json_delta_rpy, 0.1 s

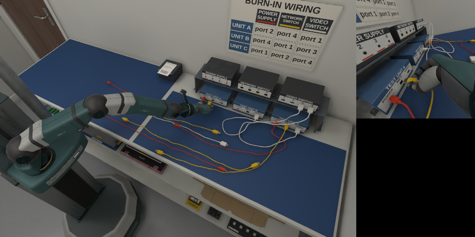R 560 682 910, -5 84 -54, 100 5 -3, 3, tips 16 33 124, 16 59 125, 7 45 62. Base. Camera 880 -57 1819, -37 50 -78, 87 48 -10

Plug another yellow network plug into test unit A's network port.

{"arm": {"position": {"x": -0.9, "y": 7.9, "z": -4.3}, "rotation": {"roll": 0.1, "pitch": -0.1, "yaw": 0.6}, "grip": 0.00}}
